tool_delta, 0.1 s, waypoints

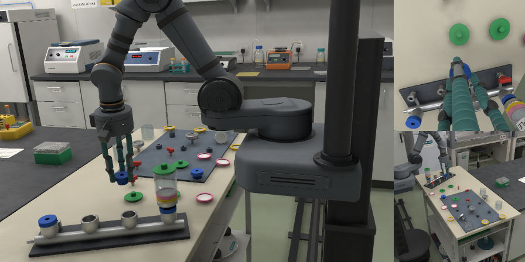R -241 445 1001, -2 100 9, 80 -4 60, 41. Base. Camera 564, -2 31 95, 100 6 0

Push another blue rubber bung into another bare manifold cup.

R458434480499501500492 B500500500
